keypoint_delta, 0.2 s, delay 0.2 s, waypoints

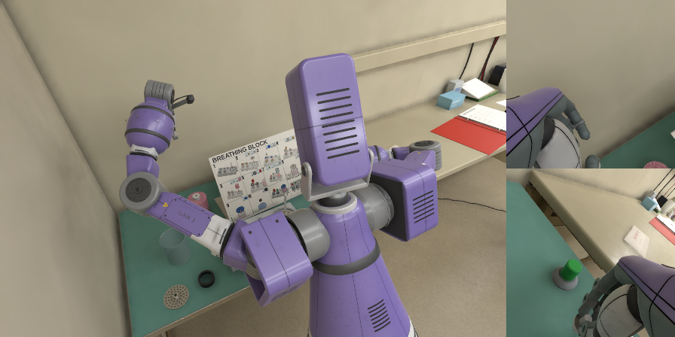R 325 851 928, 0 100 0, 64 0 77, 3, tips 15 37 124, 24 57 125, 6 53 125, -10 40 60. L -310 487 844, 0 100 0, 43 0 -91, 12, tips 17 -28 106, 17 -66 108, 6 -43 74, -10 -41 66. Base. Camera 910, -4 61 79, 100 7 0

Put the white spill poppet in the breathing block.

R424475485508500500493500499t501510497i498494498m500496498r500501497 L500500500t500501501i500501500m500500499r500500499 B500500500
